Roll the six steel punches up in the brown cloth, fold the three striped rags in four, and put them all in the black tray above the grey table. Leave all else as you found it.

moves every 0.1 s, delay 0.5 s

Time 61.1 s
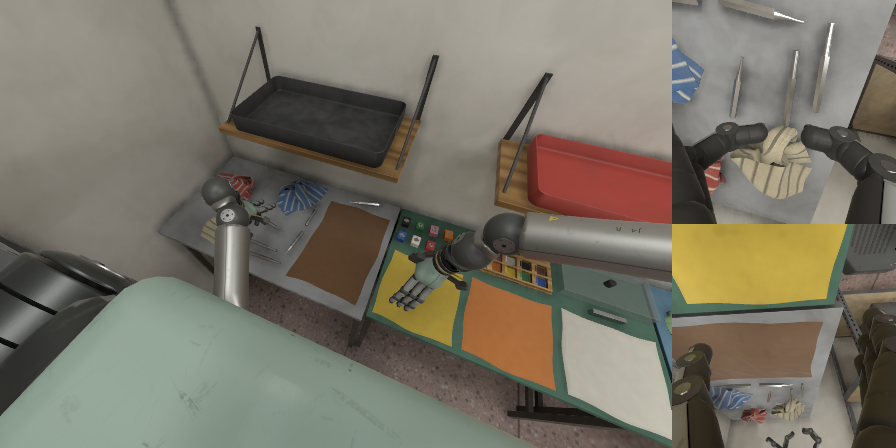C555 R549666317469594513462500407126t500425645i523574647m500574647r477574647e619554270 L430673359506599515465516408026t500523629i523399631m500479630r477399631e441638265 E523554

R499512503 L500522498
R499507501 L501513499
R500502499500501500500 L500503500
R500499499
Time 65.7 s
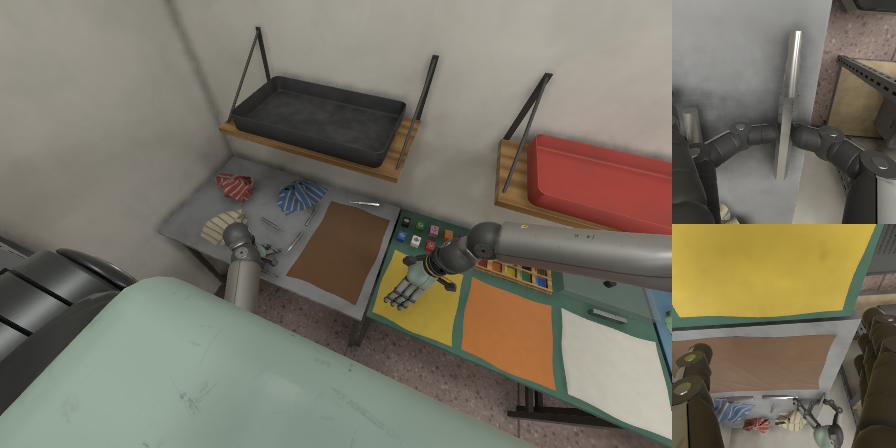C555 R548676320469594513461500408126t500425645i523574647m500574647r477574647e615561273 L430702341501600504460504408008t500515629i523408638m500489630r477407637e448639252 E523554

L500490500i500507503
L500490501
L501490501i500505502
hold
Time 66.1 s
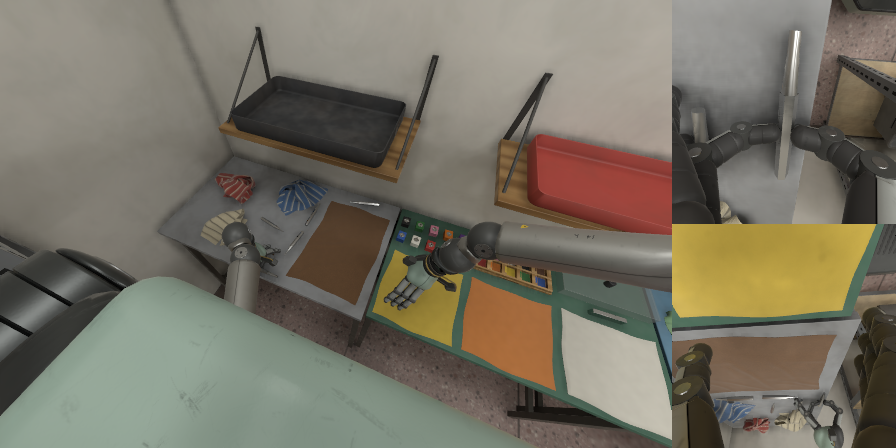C555 R548676320469594513461500408126t500425645i523574647m500574647r477574647e615561273 L430701341501600504460504408008t500515629i523414641m500489631r477412641e447639252 E523554

L500497499
hold
hold
L504491500
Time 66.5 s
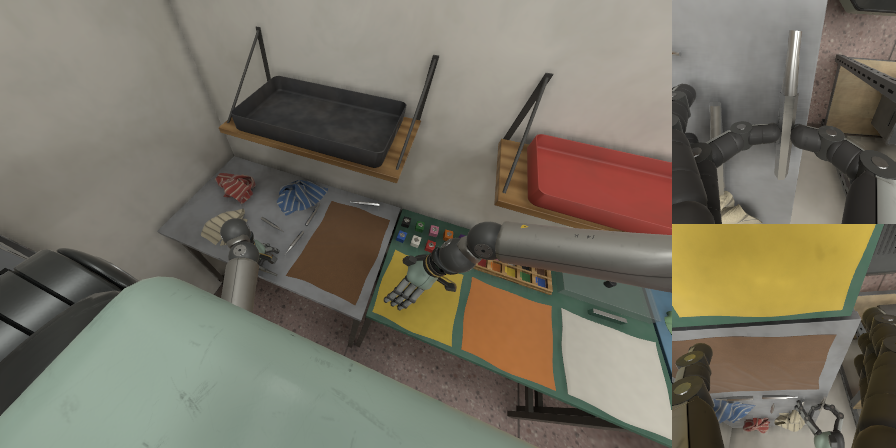C555 R548676320469594513461500408126t500425645i523574647m500574647r477574647e615561273 L431697342501600503460503408008t500515629i523421644m500489631r477413641e445639252 E523554

L508484502501499499500
L514484502502498499500
L520487502
L527491502501500500500
L533496503502500499500
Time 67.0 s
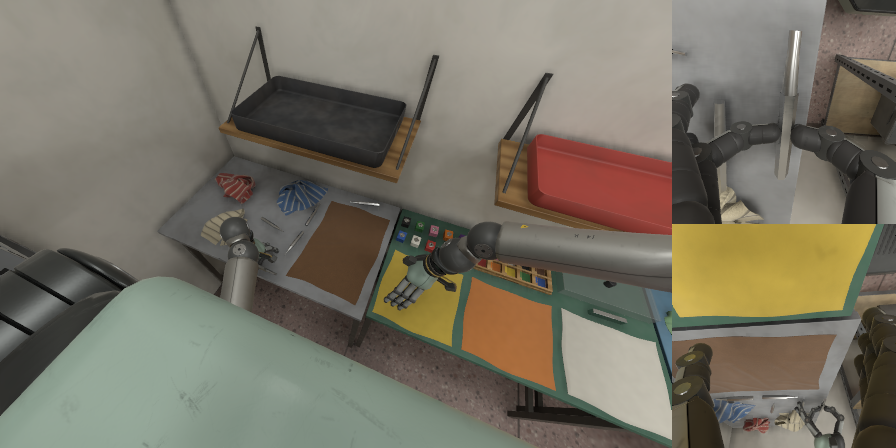C555 R548676320469594513461500408126t500425645i523574647m500574647r477574647e615561273 L431696342501600503460503408008t500515629i523422645m500489631r477413642e445639252 E523554

L536498503
L536499502502500499500
L536499502
L536499502502500499500
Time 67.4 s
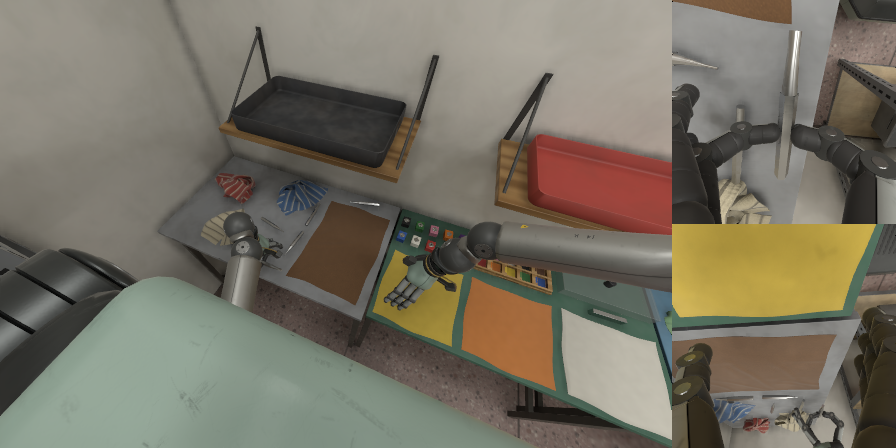C555 R548676320469594513461500408126t500425645i523574647m500574647r477574647e615561273 L438690343502600505462506408008t500515629i523422645m500489631r477413642e443639251 E523554

L536499503
L536499503501500499500
L535499503502500499500
L536499503
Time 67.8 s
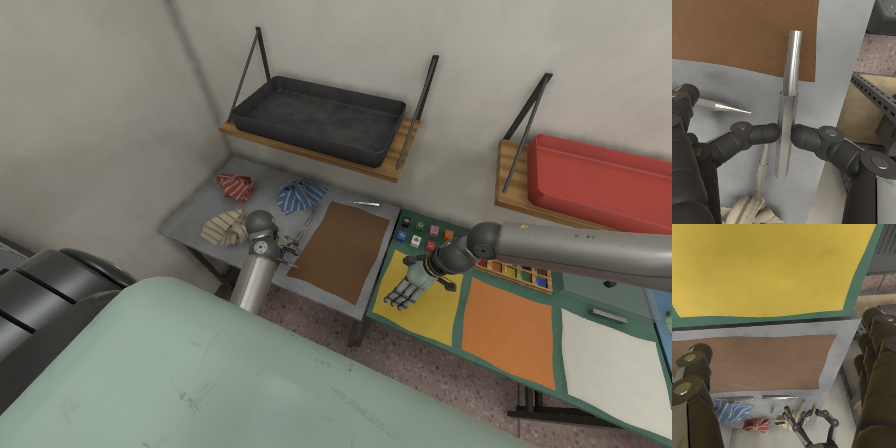C555 R548676320469594513461500408126t500425645i523574647m500574647r477574647e615561273 L454690344503600508462508408008t500515629i523422645m500489631r477413642e442639252 E523554

L536499503502500499500
L535500503
L530504502501500499500
L524507502
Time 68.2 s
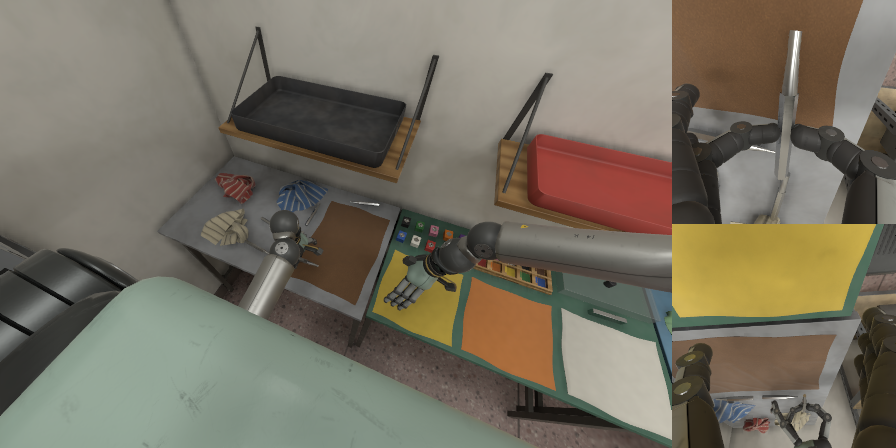C555 R548676320469594513461500408126t500425645i523574647m500574647r477574647e615561273 L470690346504599510462511408008t500515629i523422645m500489631r477413642e442639256 E523554

L517511502
L512514502
L507513501
L503510500
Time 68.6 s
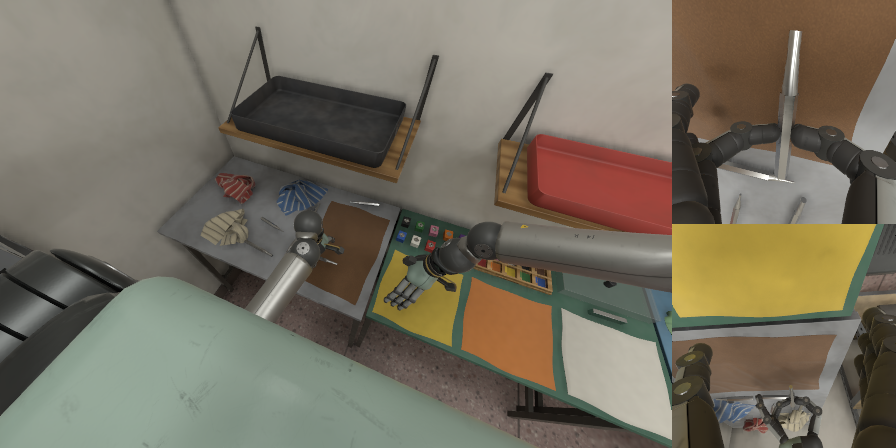C555 R548676320469594513461500408126t500425645i523574647m500574647r477574647e615561273 L486690348504599512462513408008t500515629i523422645m500489631r477413642e445639262 E523554

L501509499
L500508499
L499505499
hold
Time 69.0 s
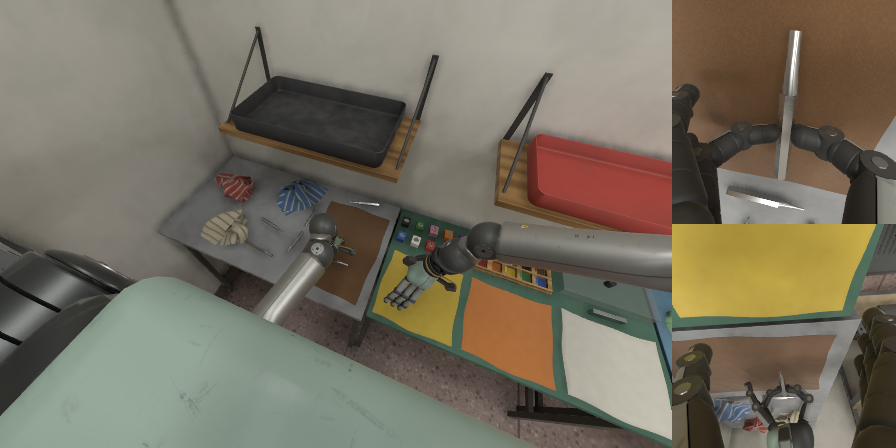C555 R548676320469594513461500408126t500425645i523574647m500574647r477574647e615561273 L493696349505599512462513408008t500515629i523422645m500489631r477413642e449639263 E523554

hold
hold
hold
hold
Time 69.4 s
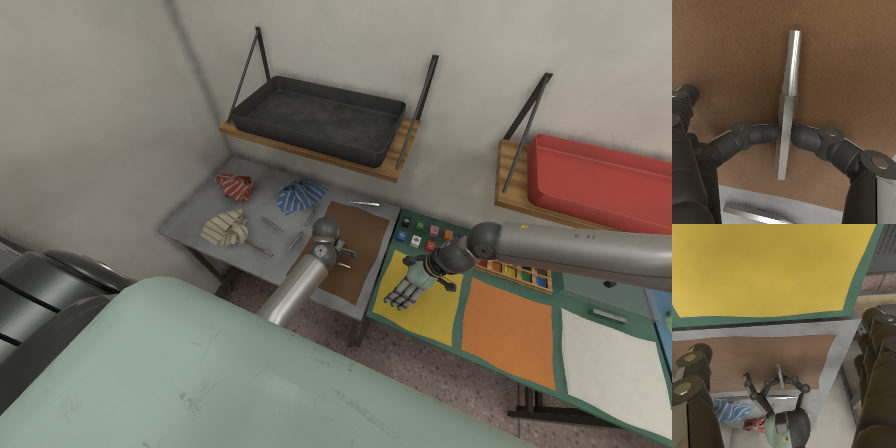C555 R548676320469594513461500408126t500425645i523574647m500574647r477574647e615561273 L494700349505599512463513408008t500515629i523422645m500489631r477413642e451639262 E523554

L499499500
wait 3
L499500500502500499500e506500499
L499502500
hold
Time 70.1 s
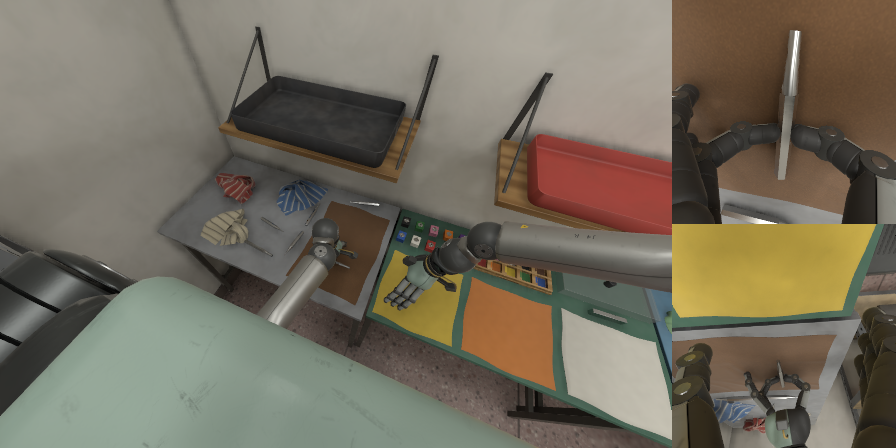C555 R548676320469594513461500408126t500425645i523574647m500574647r477574647e615561273 L493701350505599513463513408008t500515629i523422645m500489631r477413642e451639262 E523554

L500499499501500500500m500507496
hold
L499499499
Lt500497499m500505497
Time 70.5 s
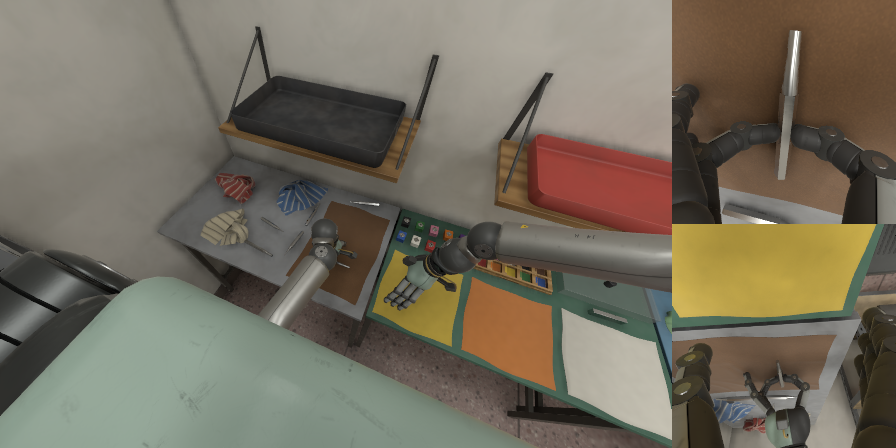C555 R548676320469594513461500408126t500425645i523574647m500574647r477574647e615561273 L493701350506599514463515409008t500515629i523422645m500489631r477413642e453639261 E523554

Lt500499500m500502499r500499500
Lt500501500m500499500
hold
Lt500501500m500499500
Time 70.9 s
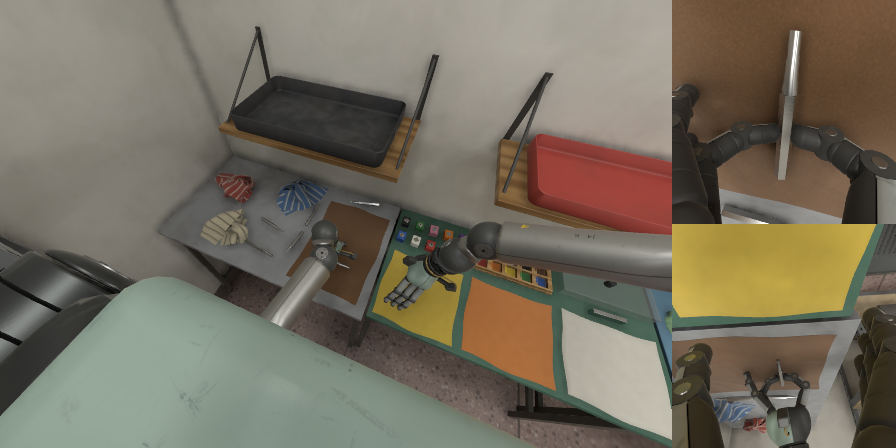C555 R548676320469594513461500408126t500425645i523574647m500574647r477574647e615561273 L493701350506599515463516409008t500515629i523422645m500489631r477413642e453639261 E523554

Lt500502500m500498500
Lt500504500m500497500
Lt500507500i500492496m500492500r500495497
Lt500507500i500486493m500492500r500490493
Lt500504500i500486492r500490493
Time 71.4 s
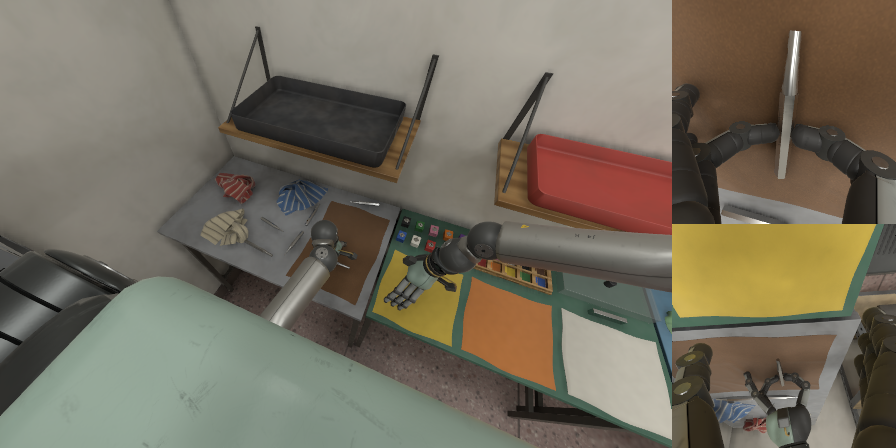C555 R548676320469594513461500408126t500425645i523574647m500574647r477574647e615561273 L493701350506599515463516409009t500515629i523422645m500488631r477413641e453639261 E523554

Li500484490r500491492
Li500488491r500495496
Li500491493r500496497
Li500496496r500496497
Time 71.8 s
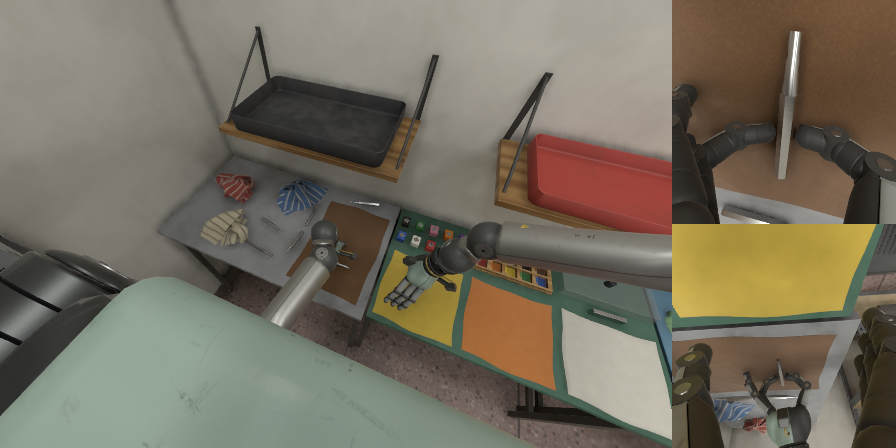C555 R548676320469594513461500408126t500425645i523574647m500574647r477574647e615561273 L493701350506599515463516409021t500521629i523416642m500482631r477408638e453639261 E523554

Lr500496496
hold
hold
L499488500499500500500
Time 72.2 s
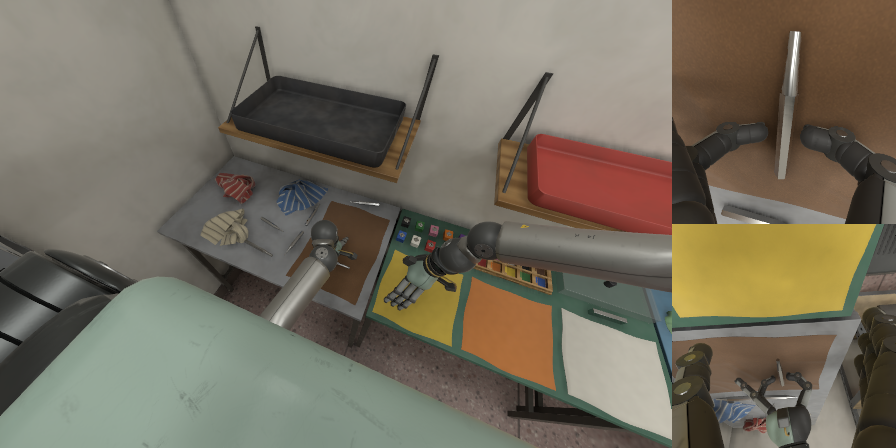C555 R548676320469594513461500408126t500425645i523574647m500574647r477574647e615561273 L493701350506599515463516409026t500523629i523401633m500479631r477402633e453639261 E523554

L498476501r500499499
L493473504499501501500
L485476508
L476485515499502500500
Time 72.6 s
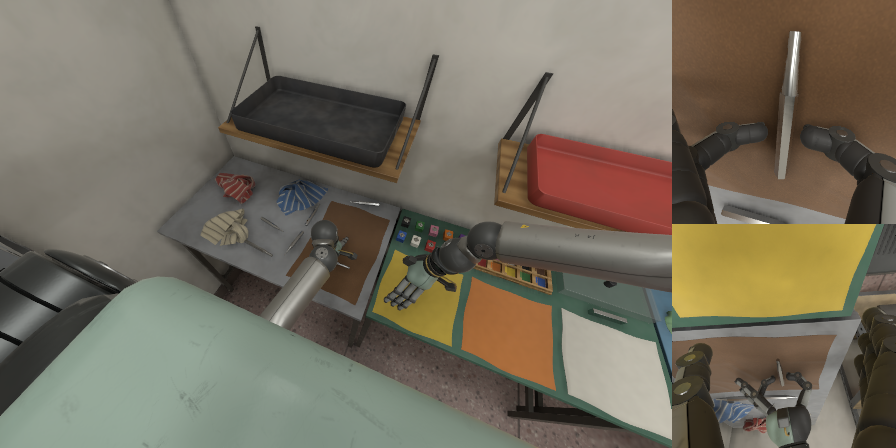C555 R548676320469594513461500408126t500425645i523574647m500574647r477574647e615561273 L493701350506599515463516409026t500523629i523402633m500479631r477399630e453639261 E523554

L468493522499503500500
L464498524499503500500
L463498524499503500500
L463499523499504501500
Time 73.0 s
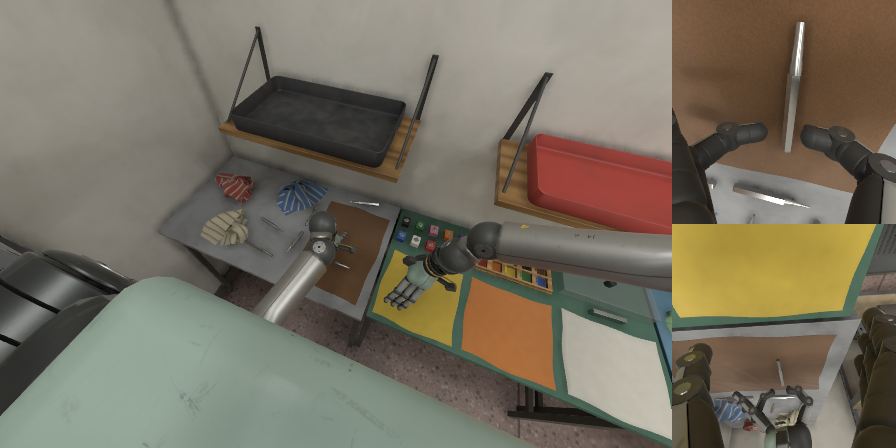C555 R548676320469594513461500408126t500425645i523574647m500574647r477574647e615561273 L490691352505599514462514409026t500523629i523402633m500479631r477398629e447638265 E523554

L463498524500504501500
L463498524500503500500
L464498524500503500500
L464498524500503501500
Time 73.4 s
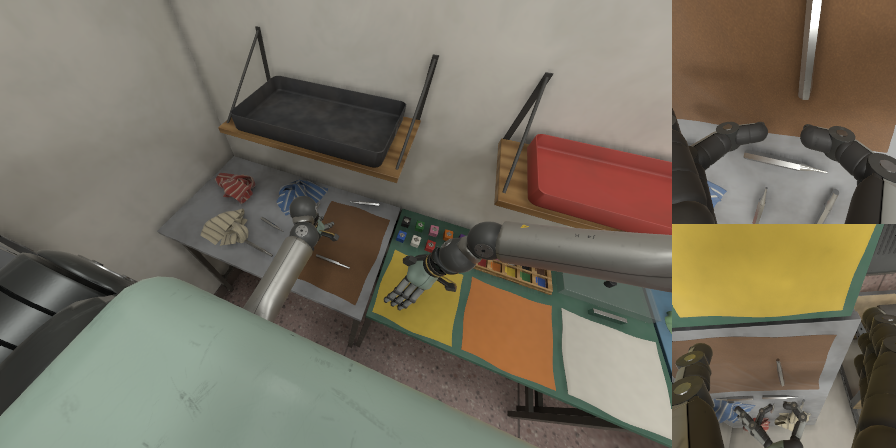C555 R548676320469594513461500408126t500425645i523574647m500574647r477574647e615561273 L475689362506599511457513410026t500523629i523402633m500479631r477398629e450638269 E523554

L463498524500503501500
L463498524500503500500
L464498524500503500500
L465500523500503501500
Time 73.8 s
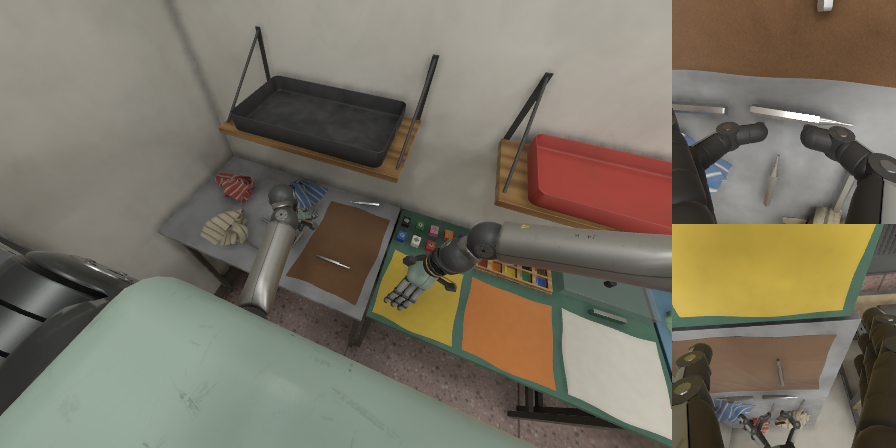C555 R548676320469594513461500408126t500425645i523574647m500574647r477574647e615561273 L459689373506599510452512413026t500523629i523402633m500479631r477398629e451636277 E523554

L467503521500503501500
L475511515
L485516508
L494511501
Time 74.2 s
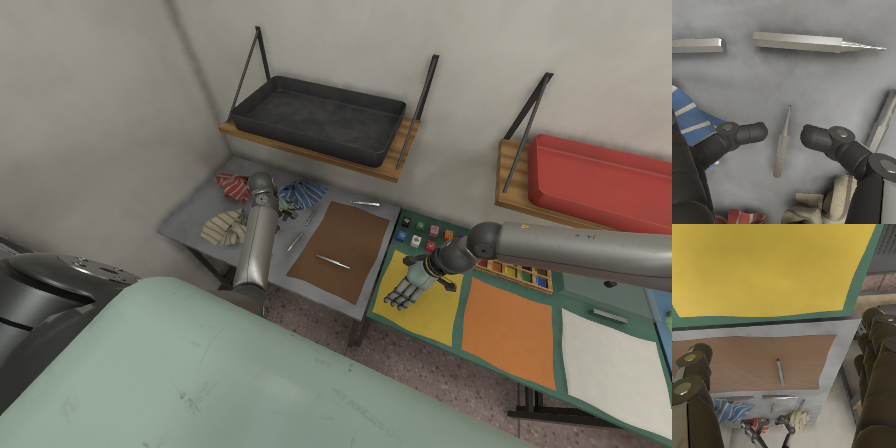C555 R548676320469594513461500408126t500425645i523574647m500574647r477574647e615561273 L443689384506599509448511415026t500523629i523402633m500479631r477398629e449633289 E523554

L498503499
hold
hold
hold
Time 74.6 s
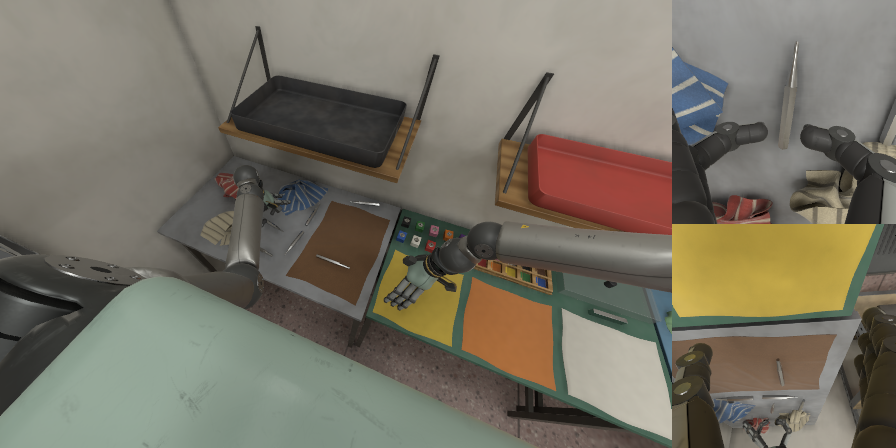C555 R548676320469594513461500408126t500425645i523574647m500574647r477574647e616561273 L432694391506599508446510416026t500523629i523402633m500479631r477398629e445629297 E523554

hold
hold
hold
hold
L500505500499500501500
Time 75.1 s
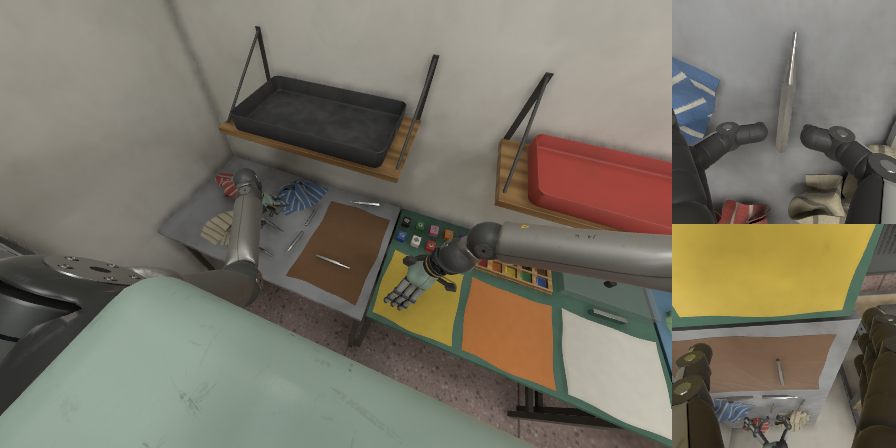C555 R548676320469594513461500408126t500425645i523574647m500574647r477574647e615561273 L431695391505599509446510416026t500523629i523402633m500479631r477398629e445629297 E523554

L499511501497500502500
L499512501
L500510500
L501509499
L500508499
hold
L500500499
